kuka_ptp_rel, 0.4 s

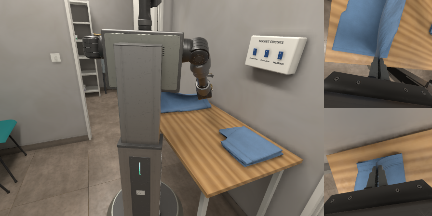R joints 34 17 -5 78 14 -105 48, 618 -437 917, 11 -23 -97, -91 -41 -1, 4. L joints 87 11 -96 85 -65 12 103, 505 -14 992, -17 -36 -92, -86 -40 31, 4. Torso joints 825. Base. Camera -813 -121 1397, 91 3 -41, 5 -100 3

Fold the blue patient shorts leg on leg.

R: PTP_REL {A1 4.64, A2 -1.21, A3 -5.05, A4 -11.15, A5 -0.58, A6 4.02, A7 2.92}
R: GRIP(1.9)
L: PTP_REL {A1 -2.15, A2 -2.07, A3 -4.77, A4 -14.02, A5 2.58, A6 5.72, A7 -10.79}
L: GRIP(0.9)
SET_torso({t1 -1.4})
